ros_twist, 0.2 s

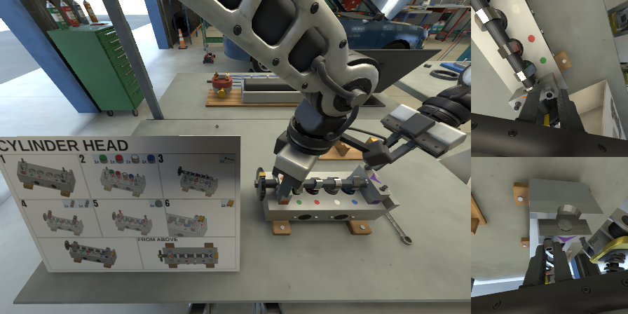R 361 -323 153, -20 54 -82, -94 -34 0, 12. L 301 -112 150, 0 0 -100, -77 64 0, 26. Base. Head 0 47. Camera 120 0 430, 68 0 -73, 0 -100 0

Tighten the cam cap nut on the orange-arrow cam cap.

right_twist: {linear: {x: 0.000, y: 0.000, z: 0.000}, angular: {x: 0.00, y: 0.00, z: 0.00}}
right_gripper: {position: 0.000}
left_twist: {linear: {x: 0.000, y: -0.002, z: -0.001}, angular: {x: 0.00, y: 0.00, z: 0.04}}
left_gripper: {position: 0.000}
cmd_vel: {linear: {x: 0.000, y: 0.000}, angular: {z: 0.00}}
head: {pan: 0.00, tilt: 0.00}
